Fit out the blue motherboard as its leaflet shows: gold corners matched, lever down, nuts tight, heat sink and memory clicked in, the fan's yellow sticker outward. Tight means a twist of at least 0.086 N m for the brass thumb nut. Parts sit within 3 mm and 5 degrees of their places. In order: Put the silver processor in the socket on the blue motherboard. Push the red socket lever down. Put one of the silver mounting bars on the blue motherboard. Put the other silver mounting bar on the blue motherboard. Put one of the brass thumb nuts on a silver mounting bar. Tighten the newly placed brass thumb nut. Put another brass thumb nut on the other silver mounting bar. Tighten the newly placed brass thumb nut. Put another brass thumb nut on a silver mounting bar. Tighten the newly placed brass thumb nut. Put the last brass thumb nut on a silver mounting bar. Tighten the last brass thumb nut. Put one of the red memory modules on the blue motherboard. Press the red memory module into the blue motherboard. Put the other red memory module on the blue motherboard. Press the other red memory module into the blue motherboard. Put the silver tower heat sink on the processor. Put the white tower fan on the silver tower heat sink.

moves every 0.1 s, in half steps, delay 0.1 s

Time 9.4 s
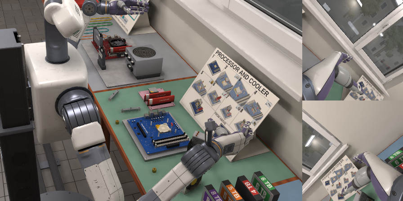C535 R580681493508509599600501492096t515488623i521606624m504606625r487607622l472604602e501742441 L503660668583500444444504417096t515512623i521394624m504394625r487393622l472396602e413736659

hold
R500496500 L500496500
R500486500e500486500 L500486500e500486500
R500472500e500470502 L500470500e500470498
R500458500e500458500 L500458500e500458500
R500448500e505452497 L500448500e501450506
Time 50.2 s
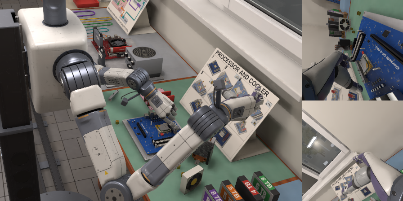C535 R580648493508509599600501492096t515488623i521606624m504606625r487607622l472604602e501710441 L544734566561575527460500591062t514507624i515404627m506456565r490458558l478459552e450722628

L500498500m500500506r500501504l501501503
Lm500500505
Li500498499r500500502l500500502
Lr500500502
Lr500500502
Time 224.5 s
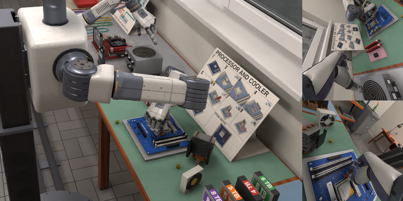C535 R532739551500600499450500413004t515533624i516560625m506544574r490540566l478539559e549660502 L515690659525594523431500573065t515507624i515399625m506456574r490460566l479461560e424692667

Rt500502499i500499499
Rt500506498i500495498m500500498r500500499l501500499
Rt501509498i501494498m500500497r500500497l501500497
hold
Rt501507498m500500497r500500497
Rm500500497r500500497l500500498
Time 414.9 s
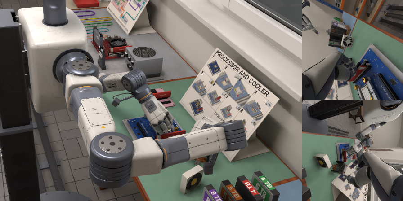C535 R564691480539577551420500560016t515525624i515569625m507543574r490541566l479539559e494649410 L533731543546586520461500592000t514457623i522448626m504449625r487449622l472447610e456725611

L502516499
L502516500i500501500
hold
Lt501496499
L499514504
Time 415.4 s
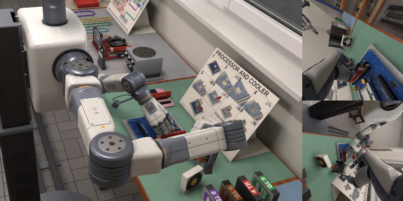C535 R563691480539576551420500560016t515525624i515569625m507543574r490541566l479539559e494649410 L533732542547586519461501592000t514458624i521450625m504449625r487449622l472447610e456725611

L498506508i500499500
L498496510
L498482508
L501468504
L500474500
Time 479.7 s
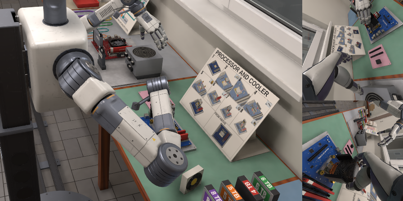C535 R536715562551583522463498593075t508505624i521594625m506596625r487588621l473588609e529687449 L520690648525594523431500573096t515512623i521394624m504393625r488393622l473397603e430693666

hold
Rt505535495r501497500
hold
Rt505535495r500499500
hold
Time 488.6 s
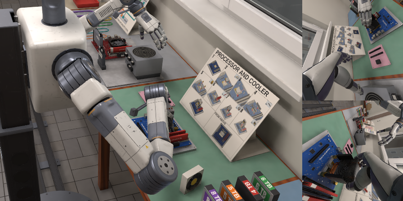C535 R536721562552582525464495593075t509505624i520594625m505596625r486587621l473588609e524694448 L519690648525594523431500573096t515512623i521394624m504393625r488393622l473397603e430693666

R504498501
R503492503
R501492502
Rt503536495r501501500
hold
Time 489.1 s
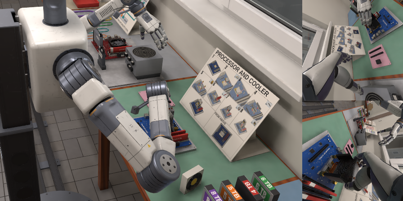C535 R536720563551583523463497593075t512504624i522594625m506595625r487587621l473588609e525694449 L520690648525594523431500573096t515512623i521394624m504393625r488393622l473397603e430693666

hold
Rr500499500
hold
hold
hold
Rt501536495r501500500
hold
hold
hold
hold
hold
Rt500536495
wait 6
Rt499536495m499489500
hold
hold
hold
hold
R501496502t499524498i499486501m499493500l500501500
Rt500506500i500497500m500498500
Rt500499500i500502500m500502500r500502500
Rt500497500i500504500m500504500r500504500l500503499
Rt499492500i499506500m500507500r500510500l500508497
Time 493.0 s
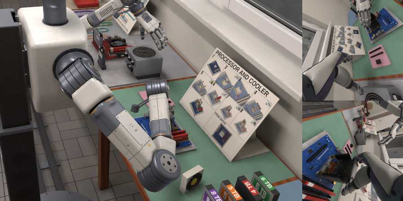C535 R537717563552582523464497593096t515488623i521606624m504606625r487607622l472604603e526693450 L520690648525594523431500573096t515512623i521394624m504393625r488393622l473397603e430693666

R500458500e519480507
R500458500e517482506
R500468500
R500482500
hold
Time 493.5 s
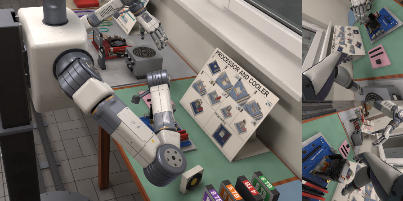C535 R537708563552582523464497593096t515488623i521606624m504606625r487607622l472604603e529690452 L520690648525594523431500573096t515512623i521394624m504393625r488393622l473397603e430693666

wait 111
Ri499500500m500491500r500498500
Ri497500500m500470494r500475500l501491504
Ri495500500m501447474r501445484l504461505
Rm502449454r502441458l507439483
Ri497499500m502470458r502462447l506448457
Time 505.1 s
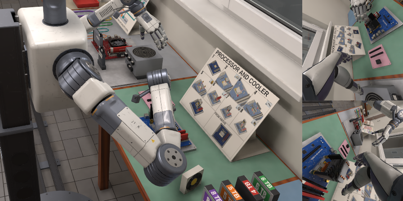C535 R537708563552582523464497593081t515488623i517606624m505562609r488564614l474577609e529690452 L520690648525594523431500573096t515512623i521394624m504393625r488393622l473397603e430693666

Rl503476455
Rm501499492r501499485l500498476
Rr501500495l500501491
Rm500500499l501501497
Rr500500499
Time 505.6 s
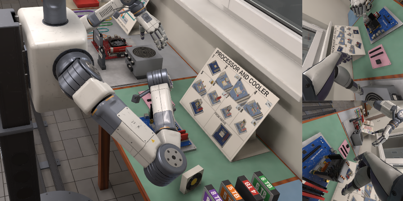C535 R537708563552582523464497593071t515488623i515604624m507544575r490540566l479539560e529690452 L520690648525594523431500573096t515512623i521394624m504393625r488393622l473397603e430693666

Rl501500499
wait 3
R503494486500492502500
R508492473498482501500
R513492460498472501500
R516496450497466503500
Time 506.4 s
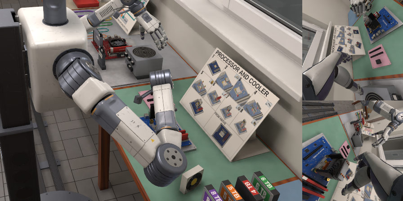C535 R537707559549583527456498590071t515488623i515604624m506543575r490540566l479539560e528684445 L520690648525594523431500573096t515512623i521394624m504393625r488393622l473397603e430693666

R518498449497464505500
R518500449497464505500
R518502449497462505500
R518504449497462503500
R518506449495462503500
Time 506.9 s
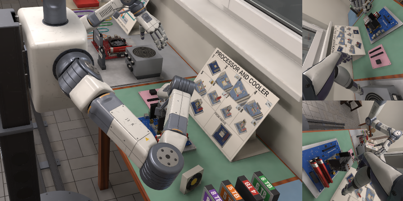C535 R542707545534585539427498568071t515488623i515604624m506543575r490540566l479539560e524675434 L520690648525594523431500573096t515512623i521394624m504393625r488393622l473397603e430693666

R516506448495462503500
R518506451495462503500
R517506453495464503500
R518506451493464503500
R516506450494464501500
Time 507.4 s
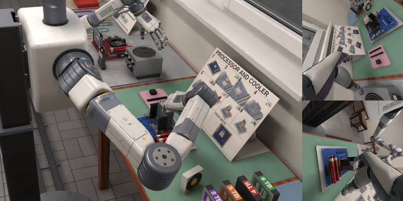C535 R546708533519587545410498543071t515488623i515604624m506543575r490540566l479539560e523673433 L520690648525594523431500573096t515512623i521394624m504393625r488393622l473397603e430693666

R518508451494462501500
R517508453494462501500
R517510453494462501500
R518510451494464501500
R518510451492464500500
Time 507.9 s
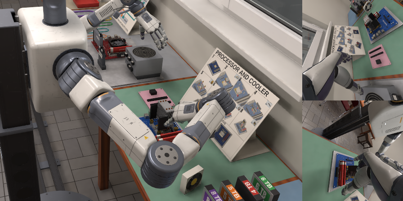C535 R549710520503589545401498511071t515488623i515604624m506543575r490540566l479539560e526673436 L520690648525594523431500573096t515512623i521394624m504393625r488393622l473397603e430693666

R518512451492462498500
R515514452492462498500
R517512453494464499500e514486509
R517514453494464499500e515478508
R518514451493462496500e511478505
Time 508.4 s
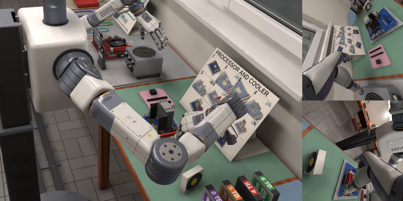C535 R554714506489591539403499475071t515488623i515604624m506543575r490540566l479539560e529671438 L520690648525594523431500573096t515512623i521394624m504393625r488393622l473397603e430693666

R515516452493462496500e509480504
R515518452495462497500e512468503
R515522452495464497500e509460498
R517526453495466497500e508464500
R513530464497472497500e509474504
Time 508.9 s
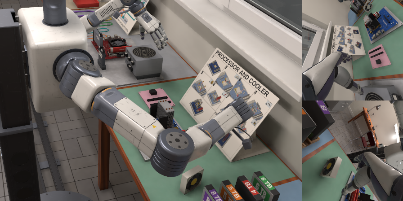C535 R557718494481593530415500447071t515488623i515604624m506543575r490540566l479539560e531663439 L520690648525594523431500573096t515512623i521394624m504393625r488393622l473397603e430693666

R508532473499478498500e505486503
R504522484499488498500e502492500
hold
hold
hold
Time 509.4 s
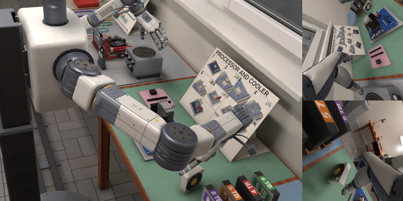C535 R558724489478594527423500436071t515488623i515604624m506543575r490540566l479539560e532661439 L520690648525594523431500573096t515512623i521394624m504393625r488393622l473397603e430693666

hold
hold
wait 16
R504520501e506498508
R505538503500498500500e509500512
R503542503e511504515
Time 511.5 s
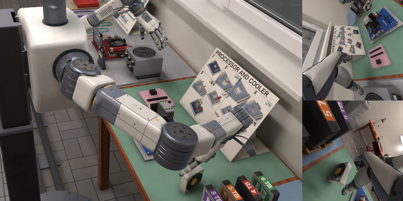C535 R559727489478594526423500436071t515488623i515604624m506543575r490540566l479539560e533661440 L520690648525594523431500573096t515512623i521394624m504393625r488393622l473397603e430693666

R502534500
R500520498
hold
hold
hold
hold
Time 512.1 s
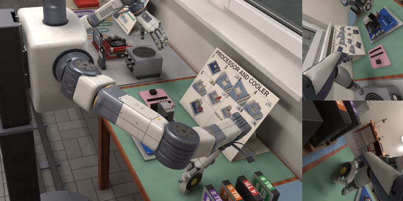C535 R559732489478594526424500436071t515488623i515604624m506543575r490540566l479539560e534662441 L520690648525594523431500573096t515512623i521394624m504393625r488393622l473397603e430693666

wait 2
Rt500504501i500495501
hold
Rt500505501i500495500
Rt500507501i500505499
Rt500506500
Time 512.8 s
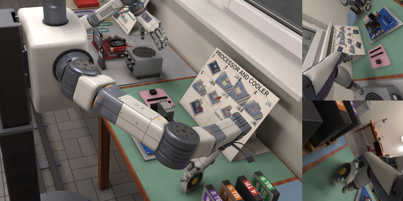C535 R559732489478594526424500436060t515494624i515595627m506543575r490540566l479539560e534662441 L520690648525594523431500573096t515512623i521394624m504393625r488393622l473397603e430693666

Rt500505500
Rt500504500
Rt500505500
Rt500505500
Rt500505500
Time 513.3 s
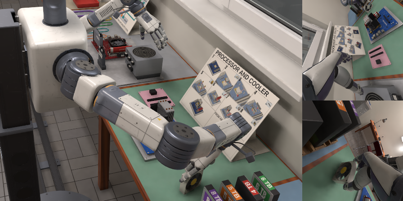C535 R559732489478594526424500436055t516502624i515601625m506543575r490540566l479539560e534662441 L520690648525594523431500573096t515512623i521394624m504393625r488393622l473397603e430693666

Ri500497501
Rt500510501i500489503m500500497r500501498l500500498
Rt500517500i500481503r500500497l500500497
Rt500520500i500480503m500500497r500500497
Rt501521499i501482502m500500497r500500497l501500497
Rt501522499m500500497r500500497
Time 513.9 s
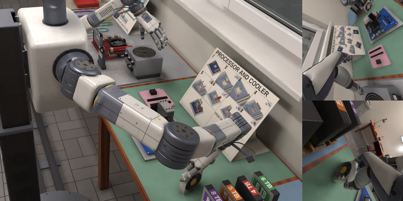C535 R559732489478594526424500436051t515504625i515595627m506544571r490540563l479539557e534662441 L520690648525594523431500573096t515512623i521394624m504393625r488393622l473397603e430693666

Rm500500497r500500497l501501498
Rm500500497r500500497l500500498
hold
Rm500500497r500501497l500500498
hold
R500498500t502522499i500484502m500500497l500501498
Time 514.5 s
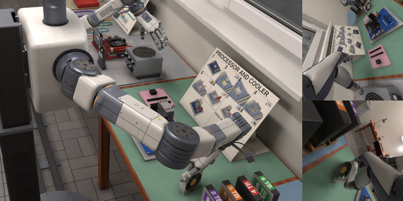C535 R559732489478594526424500436050t515504625i515595627m506544565r490541558l479540553e534662441 L520690648525594523431500573096t515512623i521394624m504393625r488393622l473397603e430693666

R500488500
R500476500m500501498r499501499l500501499
R500464500
R500462502
R500474500t501521499r500502499l500501499e499484496
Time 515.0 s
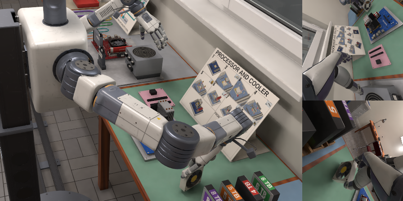C535 R559725489478594527424501436050t515505625i515596626m506545563r490542557l478541551e533660440 L520690648525594523431500573096t515512623i521394624m504393625r488393622l473397603e430693666

hold
hold
hold
hold
hold
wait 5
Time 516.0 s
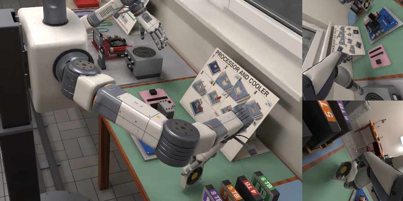C535 R559724489478594526424500436050t515505625i515596627m506545563r490543556l478542551e533659440 L520690648525594523431500573096t515512623i521394624m504393625r488393622l473397603e430693666

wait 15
R499474506500504500500
R495446511500508500500e501470496
R488426526500520500500e499462494
R481424539500530500500
R477432546500536500500
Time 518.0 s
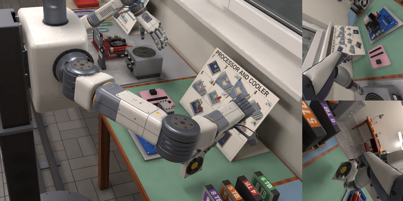C535 R557711494482594529416500446050t515505625i515596627m506545563r490543556l478542551e533653438 L520690648525594523431500573096t515512623i521394624m504393625r488393622l473397603e430693666

R476446548500538502500
R476458548500538502500
R476464548502538500500
R476468550502538500500
R476470550502538500500
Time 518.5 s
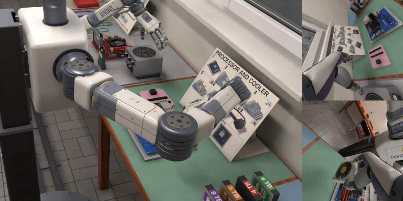C535 R551699509494594533402500482050t515505625i515596627m506545563r490543556l478542551e531650436 L520690648525594523431500573096t515512623i521394624m504393625r488393622l473397603e430693666

R476476550500538500500
R476478548500538500500
R476480550502538500500
R476482550502538500500
R476484550502538500500
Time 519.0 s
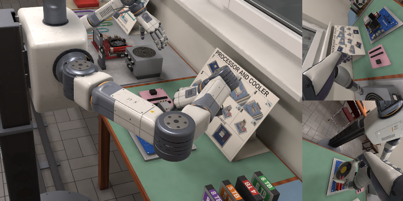C535 R545694520504594533401500513050t515505625i515596627m506545563r490543556l478542551e530649435 L520690648525594523431500573096t515512623i521394624m504393625r488393622l473397603e430693666

R478486550502538500500
R478488550502538500500
R476490550500538500500
R476492550500538498500
R478494550500538498500
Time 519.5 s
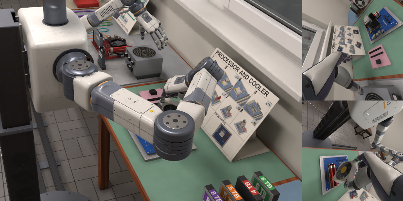C535 R540691533516594530411500546050t515505625i515596627m506545563r490543556l478542551e530648435 L520690648525594523431500573096t515512623i521394624m504393625r488393622l473397603e430693666

R478496550502538499500
R476498550502540500500
R476500552500540500500
R476502552500538500500
R477506552500538498500
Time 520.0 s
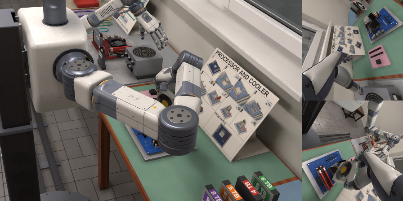C535 R533691548526594521435501576050t515505625i515596627m506545563r490543556l478542551e534646439 L520690648525594523431500573096t515512623i521394624m504393625r488393622l473397603e430693666

R478510550502538499500e523484534
R476518550502538500500e527486543
R479528546500534500500e530494548
R484538533500524500500e523504540
R492538517502514500500
